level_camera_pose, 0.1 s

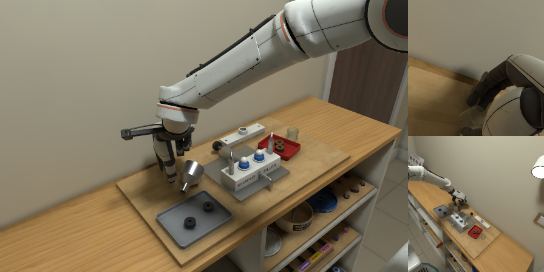R -119 530 697, 0 100 1, -28 -1 96, 38, tips 22 37 177, 34 95 178, 9 96 178, -14 57 94, -30 55 85. Base. Camera 577, -2 52 85, 100 4 0
R470632424500600501472499596038t500500500i500500500m500500500r500500500l500500500 B500500500

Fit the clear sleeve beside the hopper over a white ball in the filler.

R470633424500600501472499596029t500505500i500494500m500495500l501500500
